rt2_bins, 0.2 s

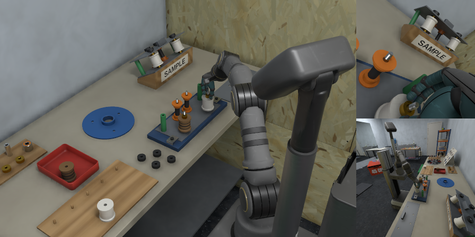R 481 -400 95, 0 3 -100, 87 -50 -1, 23, tips 13 21 105, 20 57 105, 5 57 105. Base. Camera -225 753 1012, 47 -64 -61, -81 -58 -2

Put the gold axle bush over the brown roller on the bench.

0 128 128 128 128 128 128 172 128 128 128 128 129 128 128 128 128 128 128 128
